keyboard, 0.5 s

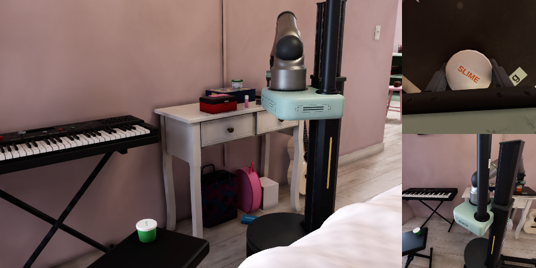R 456 316 2235, 4 94 34, 99 0 -13, 67. Base. Camera 1132, -1 26 97, 100 3 0

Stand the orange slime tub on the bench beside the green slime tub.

> a28 r51 s31 q2 x10
